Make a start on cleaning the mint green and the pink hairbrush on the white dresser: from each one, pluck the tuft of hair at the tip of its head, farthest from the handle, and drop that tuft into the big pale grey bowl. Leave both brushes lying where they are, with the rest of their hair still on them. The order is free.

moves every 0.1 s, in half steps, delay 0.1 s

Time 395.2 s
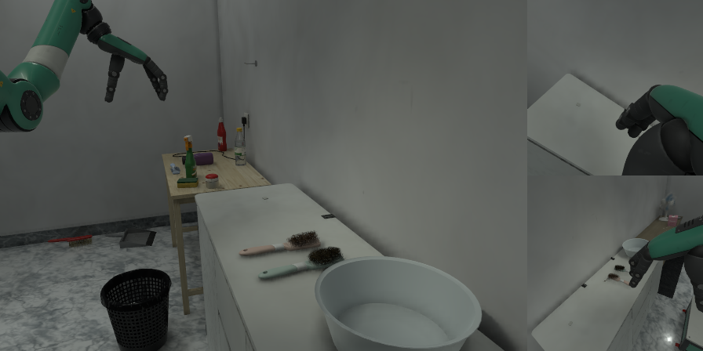C516 R408515534500600500596500529119t521486652i530630654m506630655

hold
Ri499500500m500498500
Ri497500500m500476498
Ri494500500m501446482
Ri493500499m502435454
Rm502454449
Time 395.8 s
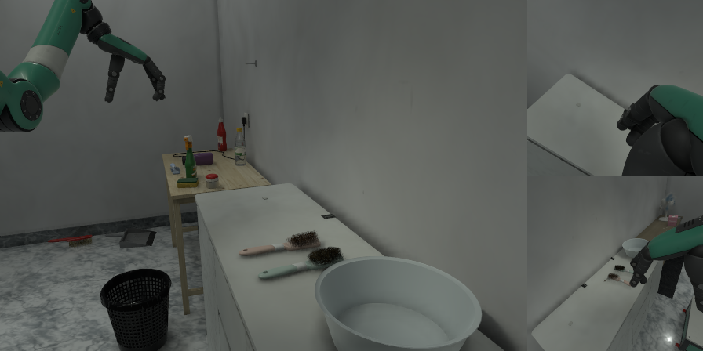C516 R408515534500600500596500529108t521486652i527630653m506600650

Rm502481465
hold
Rm500498492
Ri499499500m500500494
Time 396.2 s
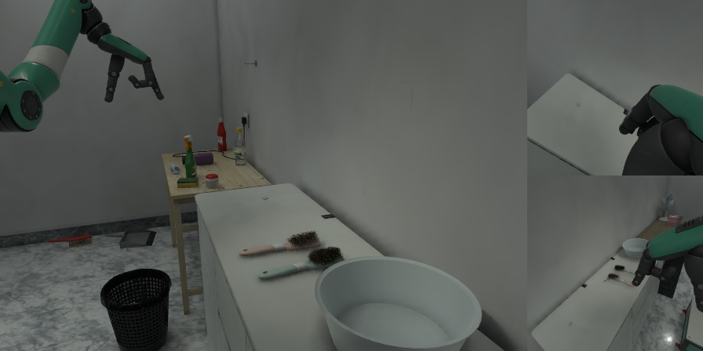C516 R408515534500600500596500529083t521486652i522626654m508555599

R513510493500496498500t500506501i500494500m500500496
R534526482500490496500t500511501i500489500
R558542470501484494500t500513501i500490500
R574554464501478494500t500513500i500490499
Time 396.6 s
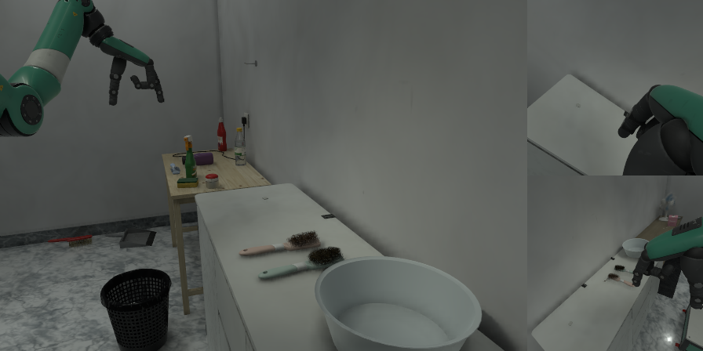C516 R412518533502600500595498532073t522493653i522617655m508554593

R585564459501474492500t500512500i500489497
R592568454501470488500t500511499i500489492
R594570450502466486500t500511494i502488484
R594570452500462486500t502512486i503489484
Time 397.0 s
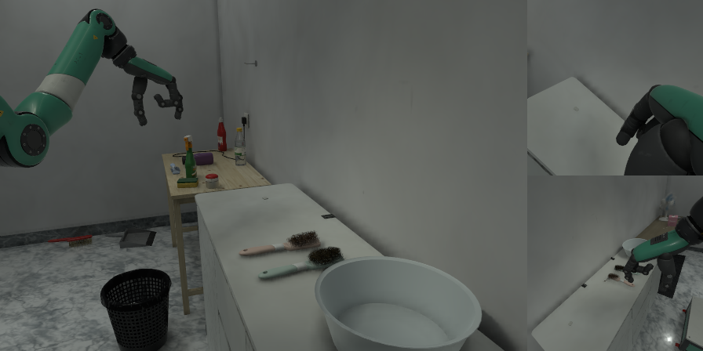C516 R430531524508600501586493550049t522508653i522602651m508554593

R594572452498456484500t502510483i501496492
R592572452496452479500t501505489i501498496
R592572452494448477500t500503495i500501500
R592572452492444477500t500504500i501497499m500500499
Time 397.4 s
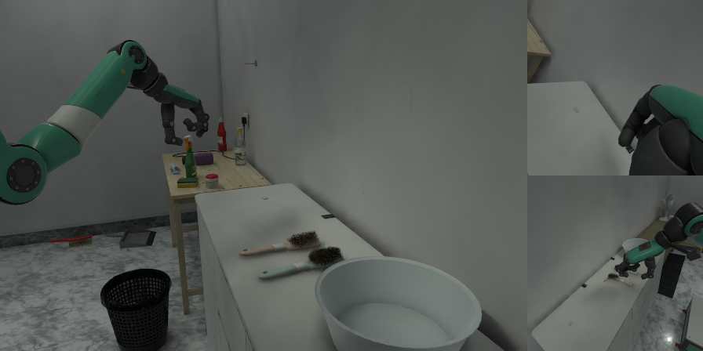C516 R451547513520598503564484576030t524522636i524592636m508554593

R594572452491442475500t500502498i500499500m501500500
R594572452487440472500t500501500i500498499m500500499
R594572452485442472500t501506496i501493497m500500496
R594572452485448476500t500500499i500501500m500500501
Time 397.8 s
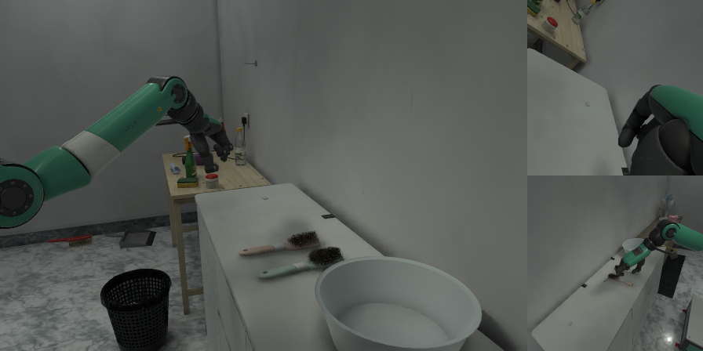C516 R472562503536593508522484596027t524525635i525590635m509554593

R594572452486458478500t500499499m500500502
R596572450488466483500
R588566453489474487500i500501500
R577554462491482489500
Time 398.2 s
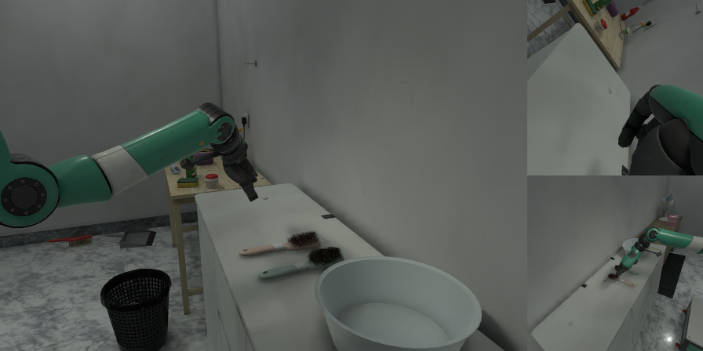C516 R496580491548587513484494599026t524526633i525591635m509554593

R560542470493486491500
R545532477495490493500
R526520485
R509508495498498500500
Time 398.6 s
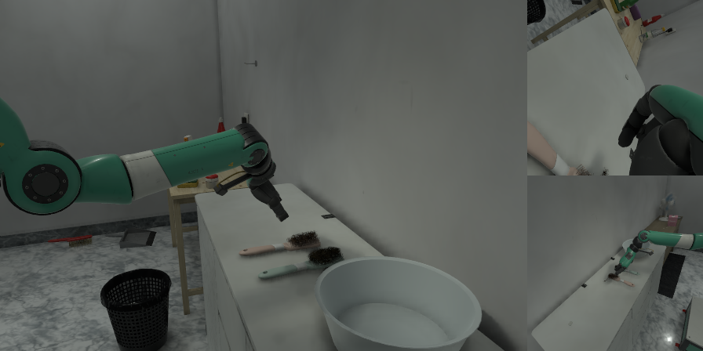C516 R508589486551585514475499597026t524526633i525591635m509554593

hold
R500498500500500500500
Rt500501500
R500510502i500499500
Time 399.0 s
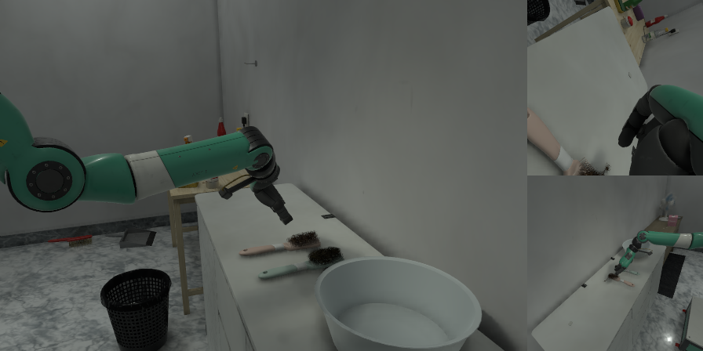C516 R509589485551585514474500597026t524526633i525591635m509554593

R502526504500500502500t500503499i500497499m500500499
R500542504497500506500t500503500i500497500m499500500
R502552504497500510500t500501500i500499500m500500499
R499560506t500503499i500497499m500500498
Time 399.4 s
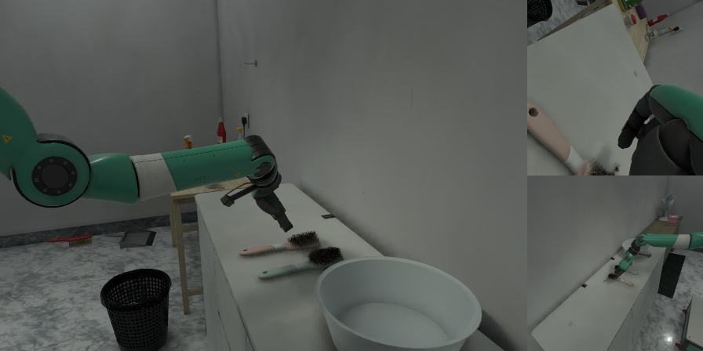C516 R509597486548587513474500597022t524528633i525588635m508554593

R500558504500500504500t500499500i500499500m501500500
R498552502t500502500i500497500m500500499
R500542502t500498501i500501501m500500502
R498532500t500500501
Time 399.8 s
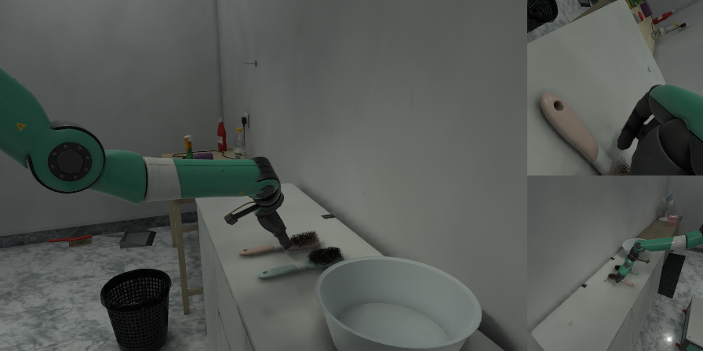C516 R509609486546588512474500597020t524529633i525586635m509554592

R500518502m500500501
R500510500
Rt500500499
hold
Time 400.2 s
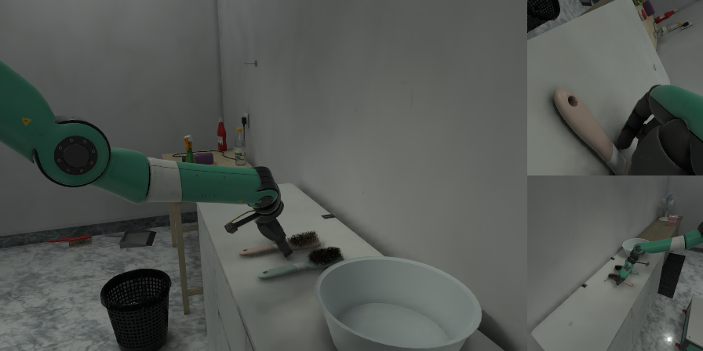C516 R509613487546588512474500597021t524529634i525587635m509554593

Rt500504500i500497500
Rt500505500i500495500
hold
Ri500495500
Ri500495500
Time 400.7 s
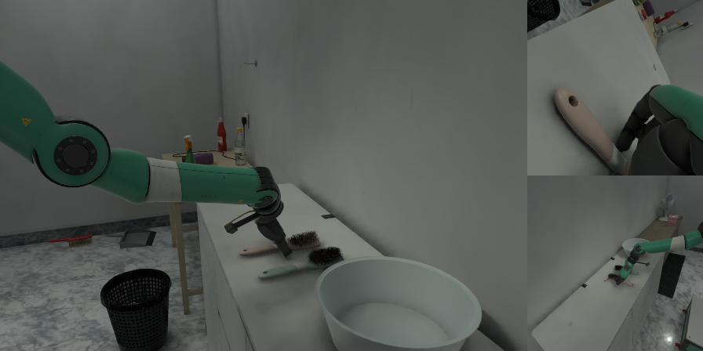C516 R509613487546588512474500597015t524533633i526583635m509554593

Rt500501500i501495500
Rt500502500i500495500
Rt500503500i500495500
Rt500504500i500495500
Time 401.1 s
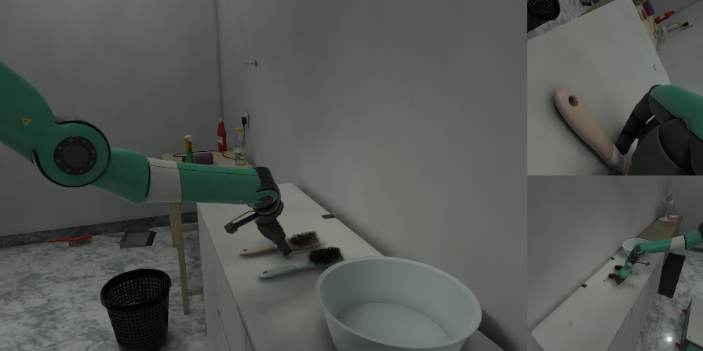C516 R509613487546588512474500597010t524535633i526577635m509554593

Ri501495500
Rt500500499i500499499
Rt501502498i501497498m500500497
Rt501505498i501495497m500499496
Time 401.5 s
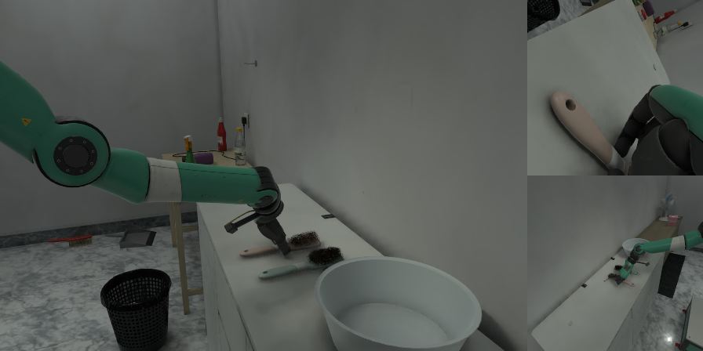C516 R509613487546588512474500597007t524537634i527574636m509554593

Rm500500496
Rt501507498i501494498m500500496
Rm500500496
Rm500500496
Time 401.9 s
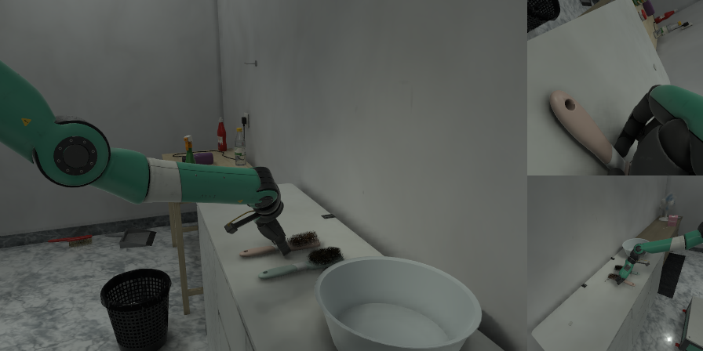C516 R509613487546588512474500597006t524538633i527573635m509554588

Ri501494497m500500496
Rm500500496
hold
R498498502500504500500m500501497
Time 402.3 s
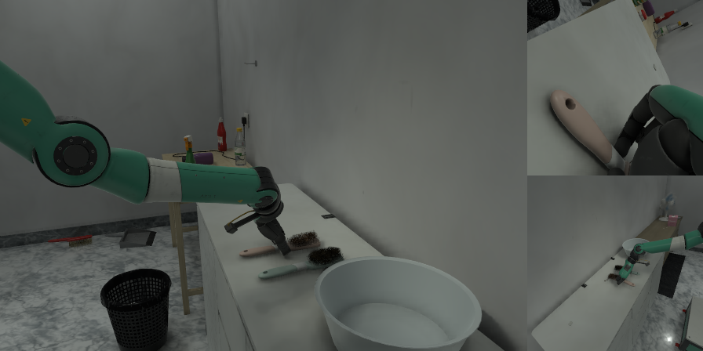C516 R509613487546588512474500597005t524538633i527573635m509554582

R497498506500510500500
R493498509500520500500
R490498513500528500500
R486498519500536500500
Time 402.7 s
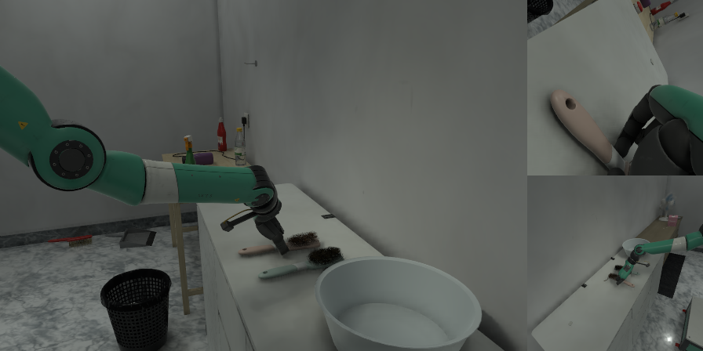C516 R508613487546588508482500598006t524538633i527573635m509555580

R486500521500542500500
R484500520500546500500
R483498522500548498500
R481498522500548498500
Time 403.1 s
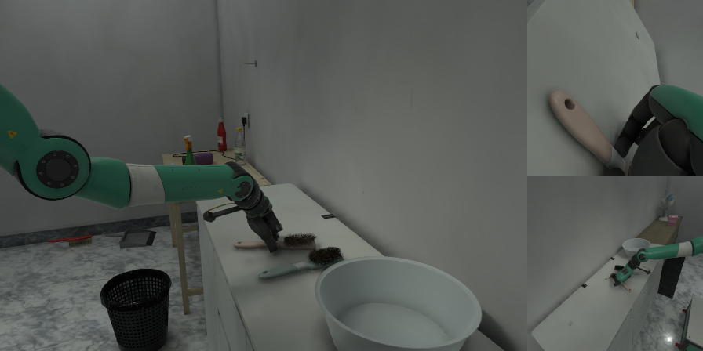C516 R505613491546589494513500599006t524538633i527573635m509555580

R484498520500544498500
R488498519500538498500
R488500515500530500500
R491500511500522500500
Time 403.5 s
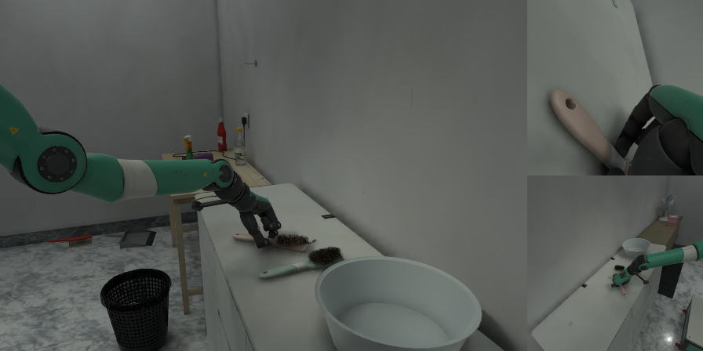C516 R501613495541588478547500588006t524538633i527573635m509555580

R495502506498514500500t500505498i500495498m500500499
Rt500501500i500499500m500500499
Rt500499500i500501500m500500501
Rt500499500i500501500m500500501
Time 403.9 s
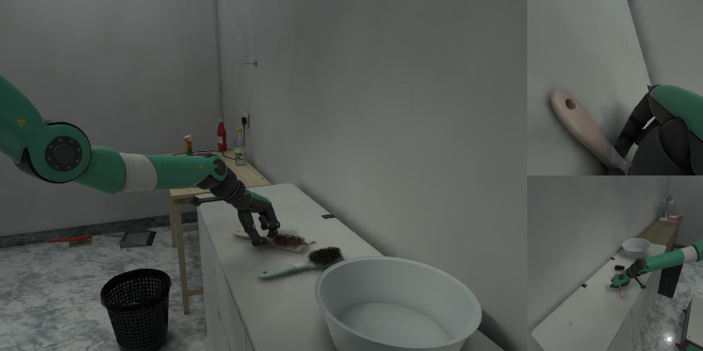C516 R500613496539588474554500584007t524537633i527574636m509555579

Rt500498500i500502500
Rt500497500i500502500
Rt500494500i499509499m500499502
Rt500494500i499510499m500499507
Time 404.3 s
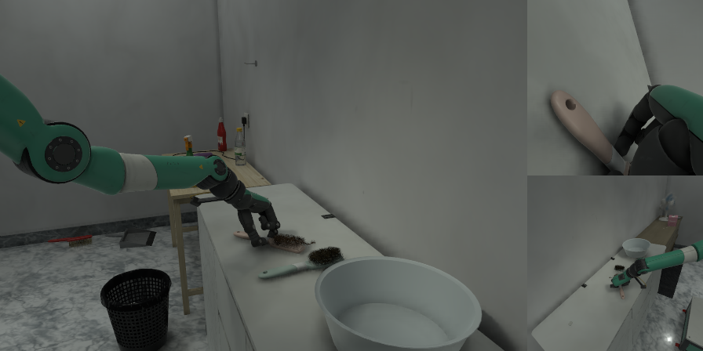C516 R500613496539588474554500584013t524533633i526578635m509555580

Rt500497500m500499509
Rt500501500m500500508
Rt500501500m500500506
hold
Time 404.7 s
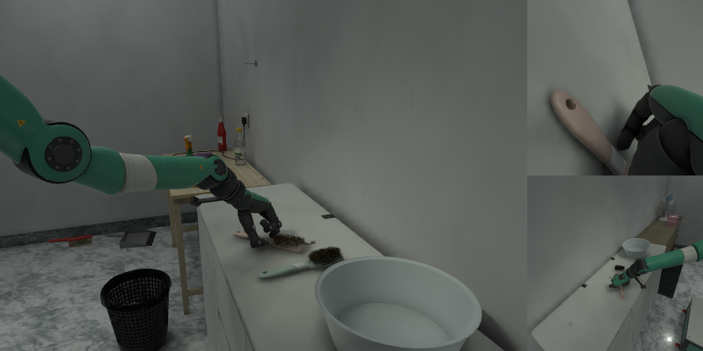C516 R500613496539588474554500584018t524531633i526586635m509554590

hold
R500476500t500496500i499503500
R500452498t500495500i499505500
R500430496
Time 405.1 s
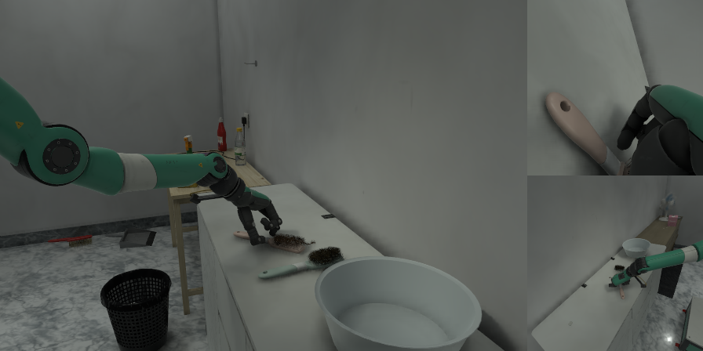C516 R500609496539588474554500584021t524529633i525587635m509554592

R505420491502500500500
R513432477504500504500
R518452464505500509500m500500501
R518464464503502508500
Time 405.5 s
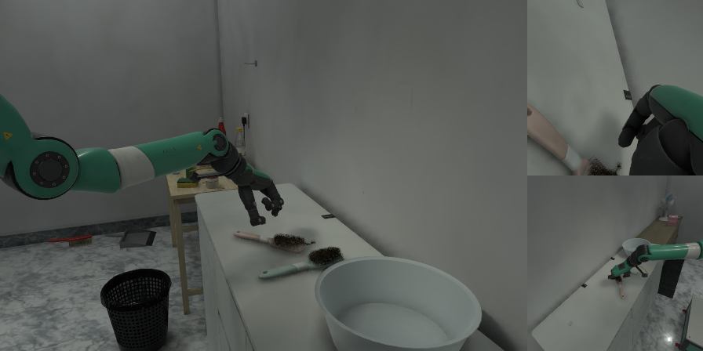C516 R502594491537590477554499584026t524526633i525591635m509554592

R513470471501502506500
R508484485
hold
R500500500500500500500
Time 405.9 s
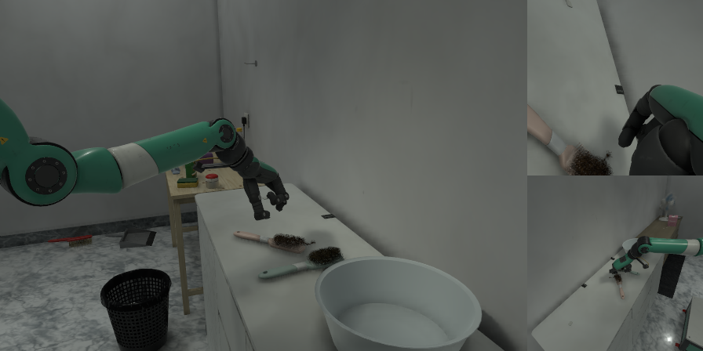C516 R504590487534591478554500584026t524526633i525591635m509554593

hold
R502500500
R512504499505500509500
R523512494510498517500
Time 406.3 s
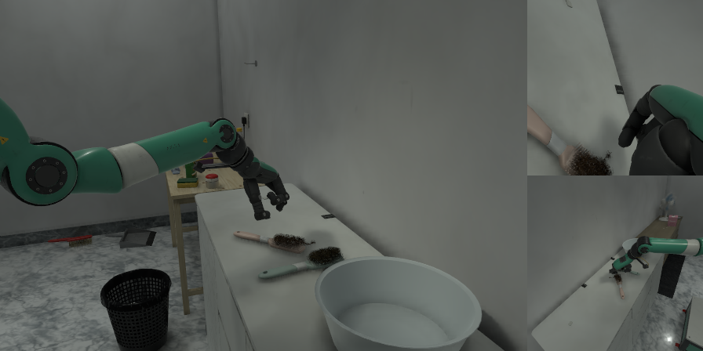C516 R504590487534592479554500584026t524526633i525591635m509554593

R531518491515498524500
R537522492519498530500
R541528493521496532500
R543532493521496530500
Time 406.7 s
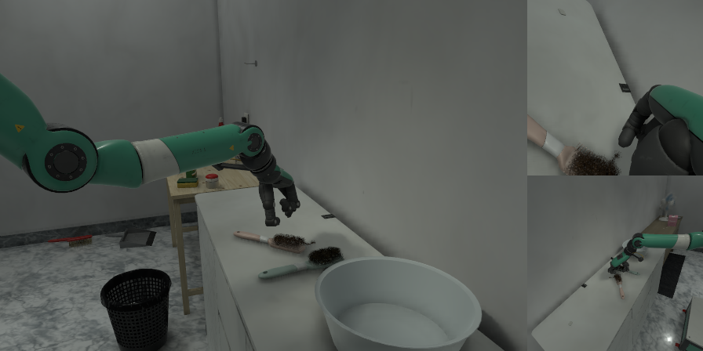C516 R511595486515598490553501585026t524526633i525591635m509554593

R539538492516498522500
R533540494511500513500
R521538496505500507500
R512532497
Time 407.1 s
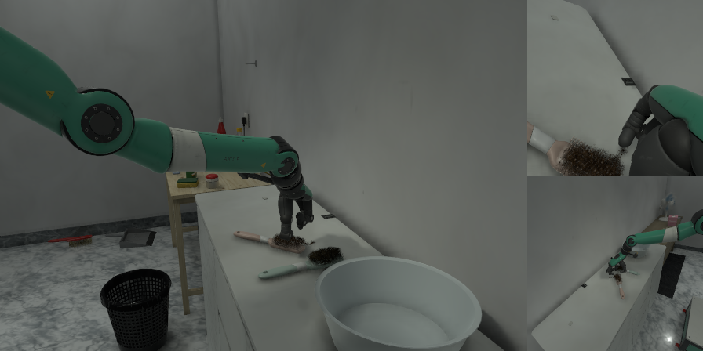C516 R518603485500600500551500586026t524526633i525591635m509554593

R504522498
R500512498t500503500i500497500
Rt500505500i500495500
R498504500
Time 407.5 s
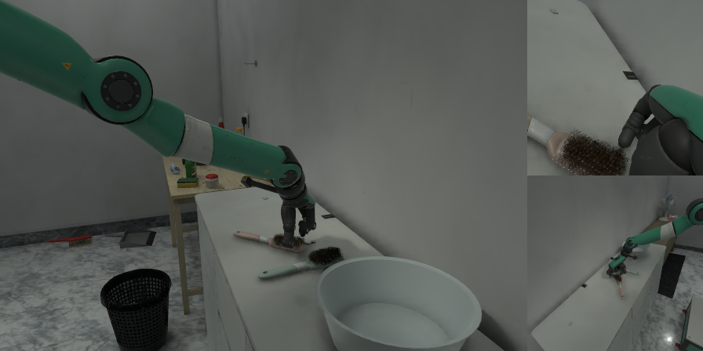C516 R519607485500600500551500586022t524528633i525588635m509554593

Rt500503500i500495500
Rt500502500i500495500
Rt500502500i500495500
Rt500502500i501495500
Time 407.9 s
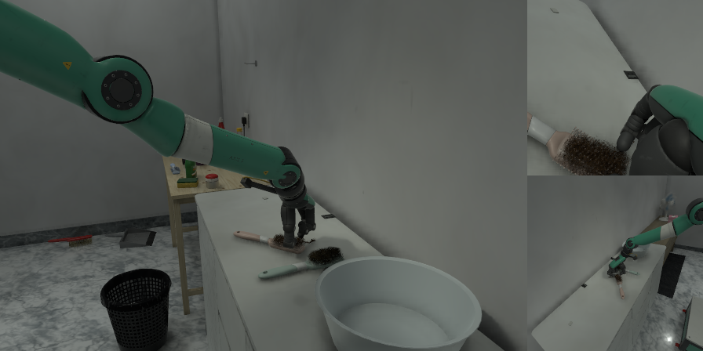C516 R519608485500600500551500586016t524532633i526582635m509554593

Rt500503500i501495500
Rt500503500i501495500
Rt500504500i500495500
Rt500504500i500495500
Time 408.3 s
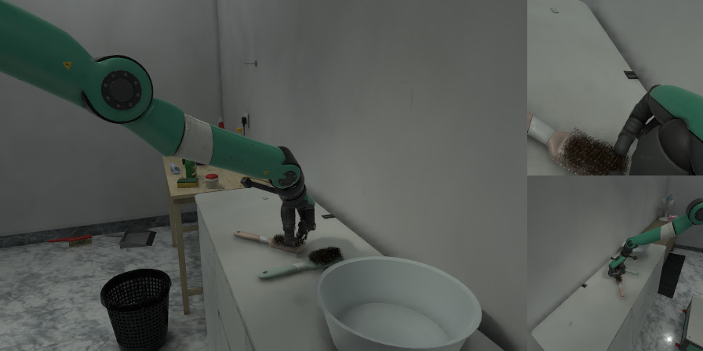C516 R519608485500600500551500586010t524535633i527577635m509554593

Rt500504500i500495500
Rt500504500i501495500
Rt500504500i501495500
Rt500504500i501495500
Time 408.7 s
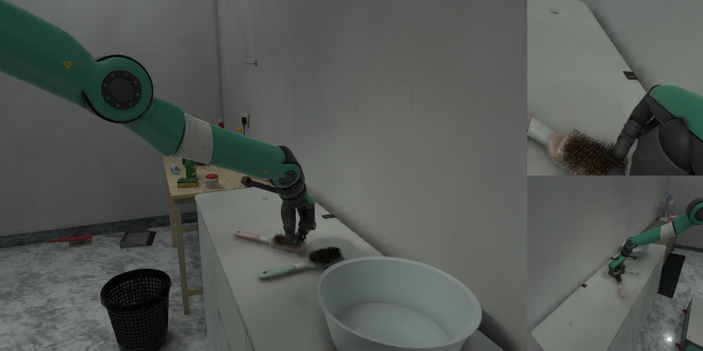C516 R519607485500600500551500586003t524539633i527571636m509554593

Rt500504500i500495500
R498504498t500504500i500495500
Rt500504500i500495499
Rt500505500i501495499
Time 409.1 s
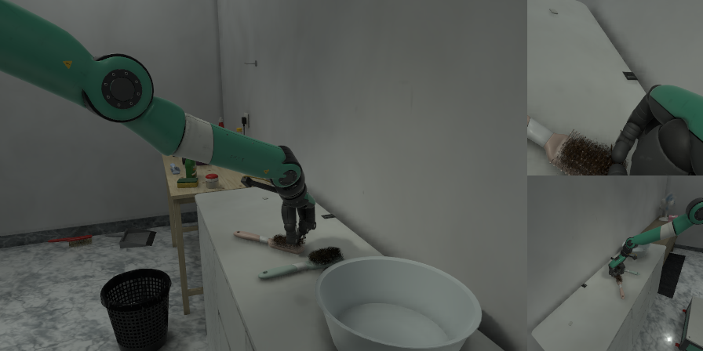C516 R519607485500600500551500586000t524543633i528566636m509554593

Rt500504500
Rt500505500i500500501
Ri500501500
R500506498507500495500t501501499i500498499
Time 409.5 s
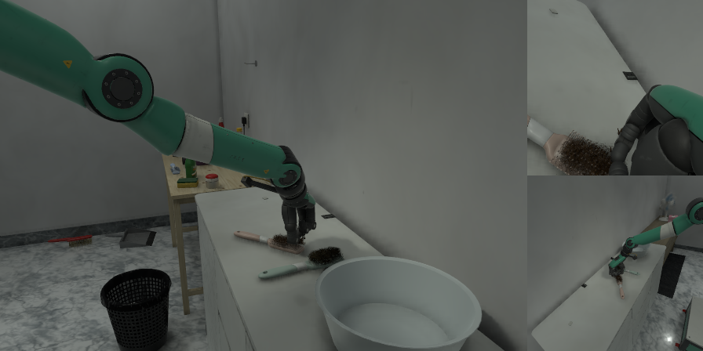C516 R519607485500600500551500586000t523547633i528565636m509554593

R498506496517500490500t501506497i501492496m500500497
R493504491524500487500t502510495i502488493m500499496
R491504489528500483500t502512494i503487492m500499496
R491504487530500481500m500500496
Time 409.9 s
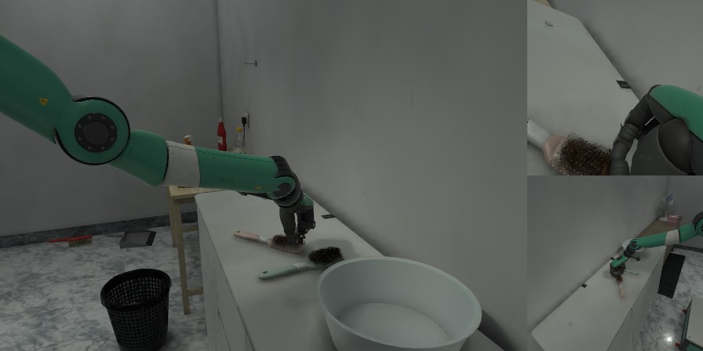C516 R519607485508599513551485585000t524549632i530563635m509553590

R490506485526500485500m500500496
R490508481521500488500m500500496
R490512481513500493500m500500496
R488514483m500500496
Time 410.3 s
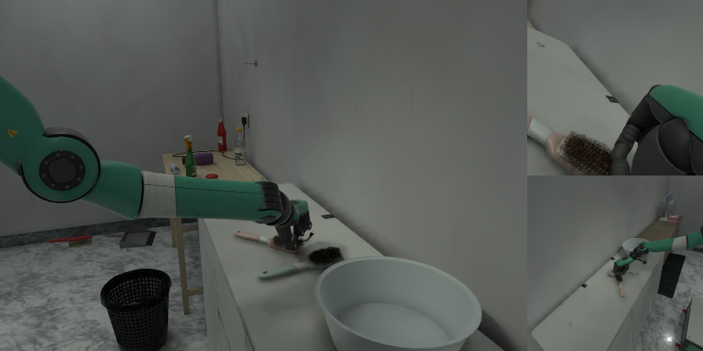C516 R517607482518593531548464580000t523550632i528563634m509553584

R488516483m500500496
R488516481m500501497
R488516481m500501498
R488516483m500502498
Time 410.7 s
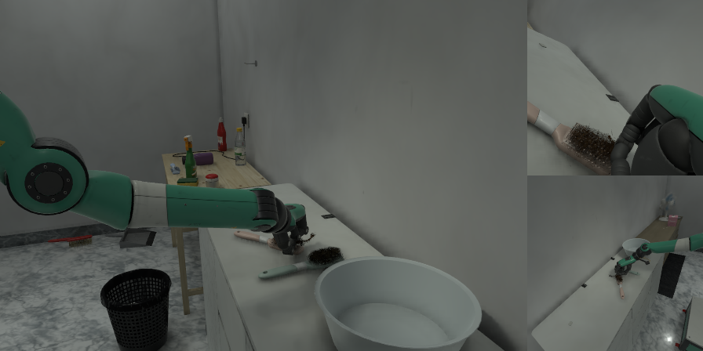C516 R516608479519593531548464580000t523550631i528562634m509554580

R489514487494500503500
R491510487489500507500
R491506487487500509500
R491504487485500508500
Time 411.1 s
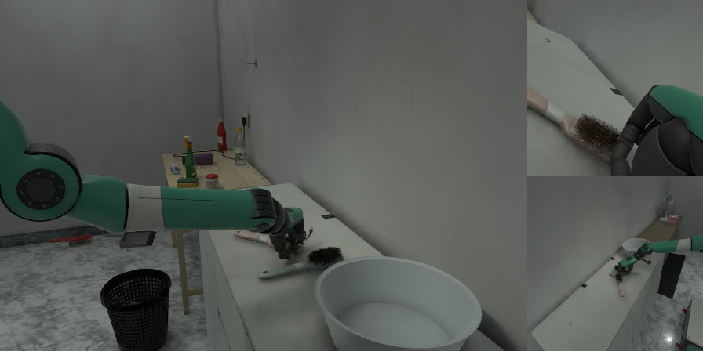C516 R514610476516595527549469582000t523550632i528562634m509556579

R493504489483500510500
R495504491483500510500
R495504491487500509500
R495506491489500505500
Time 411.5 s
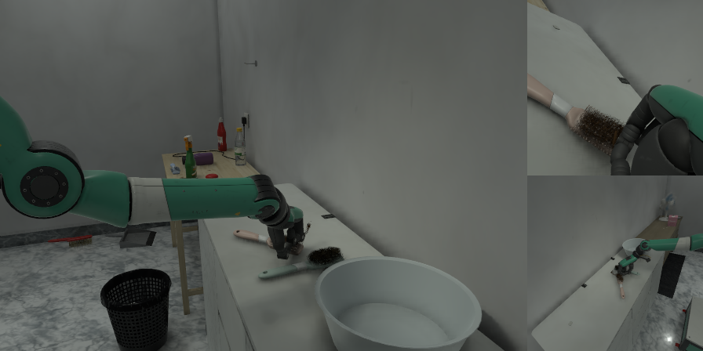C516 R512610473510598516550481584000t523550632i528562634m509556579

R497506494492500503500
R498502498496500504500
R500494500493500505500
R500484500491500505500
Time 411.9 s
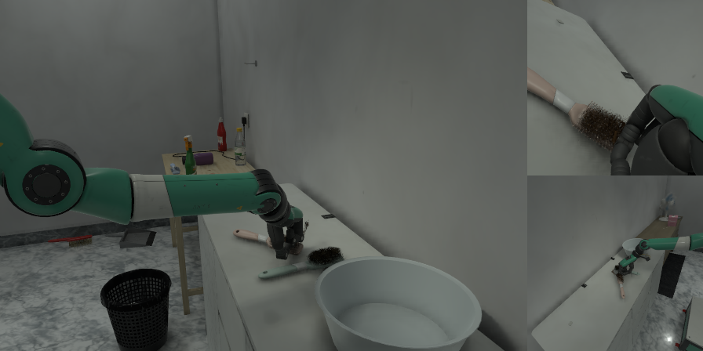C516 R511610472507599512551486585000t523550632i528562634m509556579

R503470506491500505500
R509460513491500505500
R512450519491500505500
R512446521491500505500
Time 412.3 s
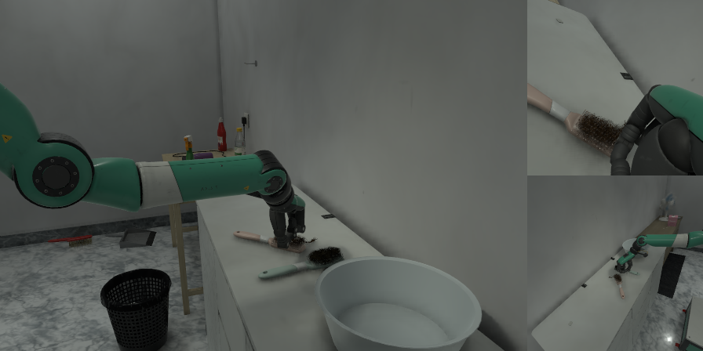C516 R513601474503600505551494586000t523550632i528562634m509556579

R514444522491500505500
R512446517493500505500t503509496i502492495m500501498
R509454513t502504498i501497497m500501497
R505462511t501499500i500501500m500501497
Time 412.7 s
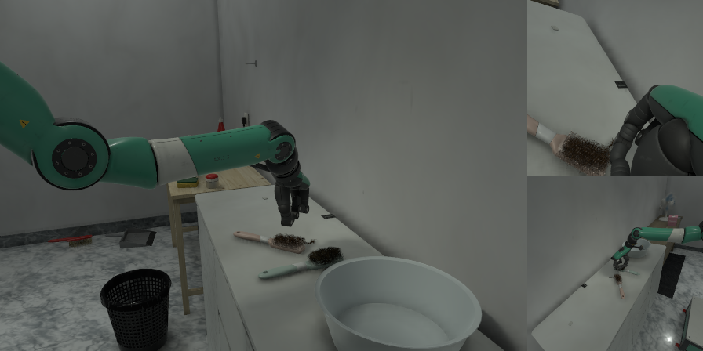C516 R515591478500600500551500586000t523550632i530563635m509556577

R502480504t500498500i498502500m500500501
Ri499501500m500498505
R500500500t501499500m500498507
Rt501502499i500498498m500499506
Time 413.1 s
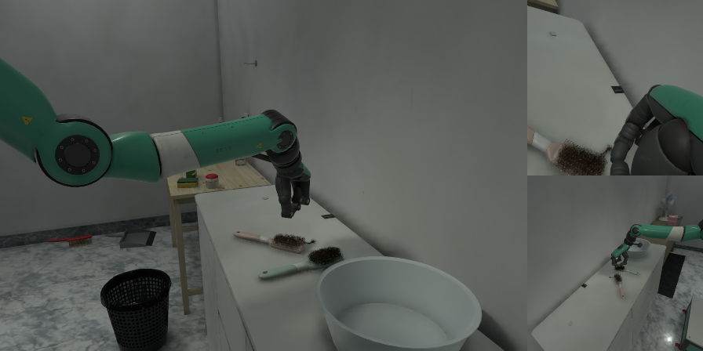C516 R515587479500600500551500586000t523547632i528565635m509555579

R502500502t501504498i501496497
R504504504498500498500t501497500i500505500m500500504
R505510511496500496500t500486503i497519502m500500507
R508518515496500496500t500480501i497524502m500500507
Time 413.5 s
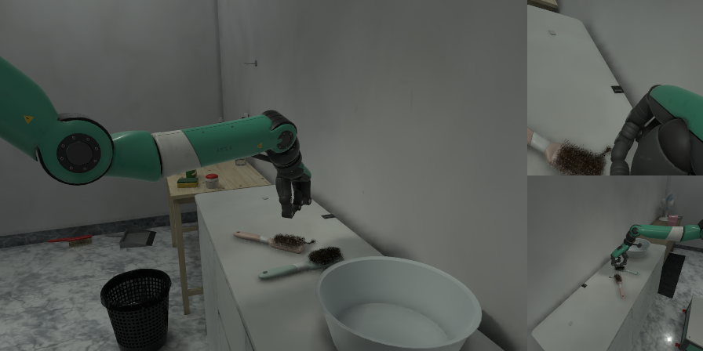C516 R516588479501600499551500586000t524546631i528567634m509555586

R510522517497500494500t500481501i497521500m500500506
R508526517497498494500
R508528517497498494500i499504499
R509530513499500494500
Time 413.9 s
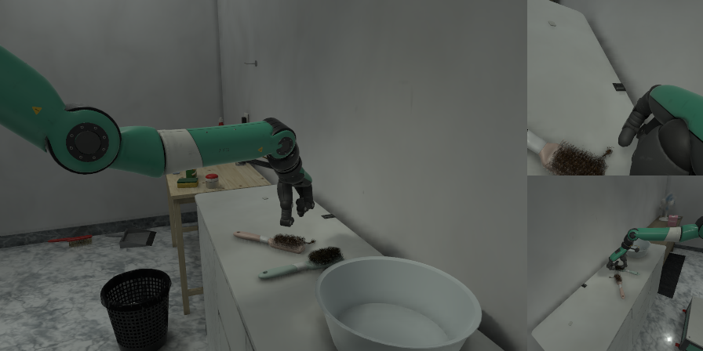C516 R518593483505600497550500586027t524525633i525592635m509555593

R507530511i500499500
R505532509498500498500t500501500
R503534506
R503532506
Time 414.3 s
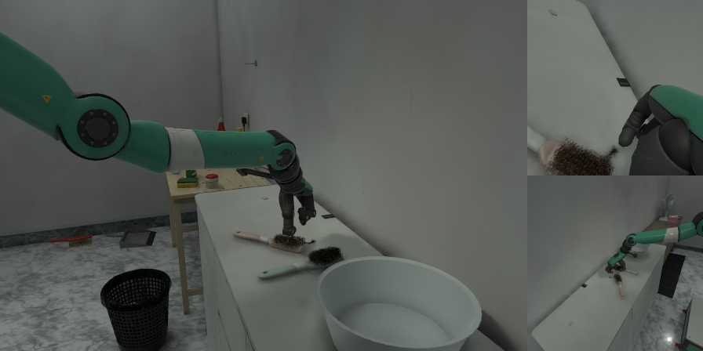C516 R519600485507600495551501586027t524525633i525591635m509555593

R502528504
R502524502
R500520500
R500512500
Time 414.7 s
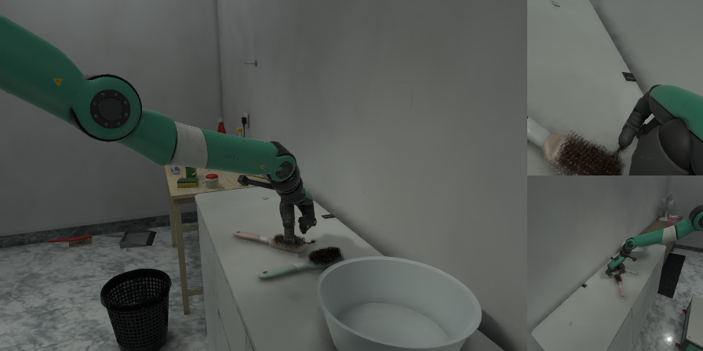C516 R520606486507600495551500586026t524526633i525591635m509555593

R500508500
hold
R500500500
hold
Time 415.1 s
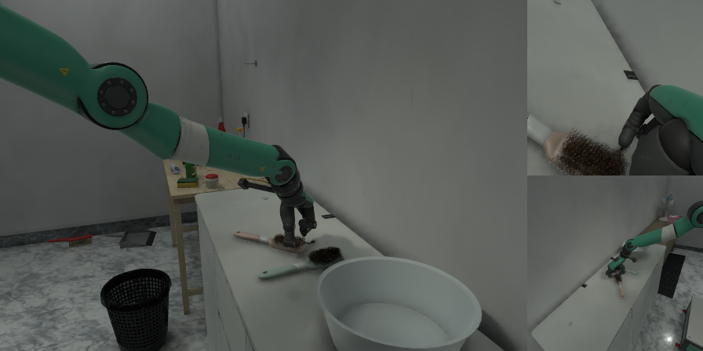C516 R520608486507600495551500586026t524526633i525591635m509555593

Rt500505500i500495500
R500500500
Ri500495500
Rt500502500i500495500
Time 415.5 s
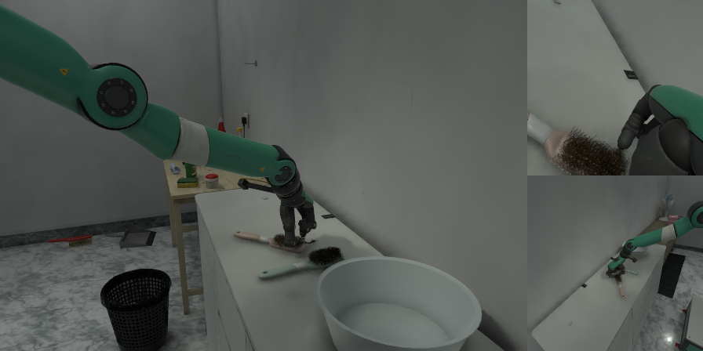C516 R520608486507600495551500586020t524530633i525587635m509555593

Rt500502500i500495500
Rt500502500i500495500
Rt500503500i500495500
Rt500503500i500495500
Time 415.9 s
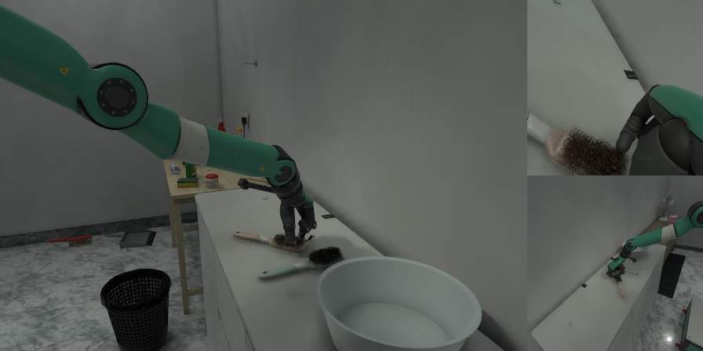C516 R520608486507600495551500586015t524532633i526581635m509555593

Rt500503500i500495500
Rt500498500i500495500
Rt500498500i501495500
Ri501495500
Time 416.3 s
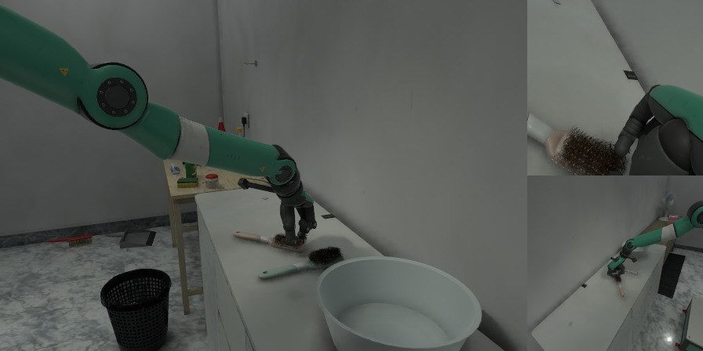C516 R520608486507600495551500586011t524533633i527575635m509555593

Ri501495500
Ri500495500
Ri500495500
Ri500495500
